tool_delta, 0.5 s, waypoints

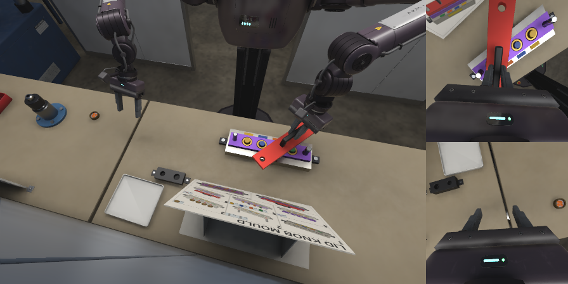R -337 623 468, -20 87 -46, -91 0 41, 70. L 244 612 351, -18 98 -13, -56 0 83, 16. Base. Camera 767, -4 88 47, 100 4 0

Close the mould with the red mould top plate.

R500500500 L531531508485500566493 B500500500
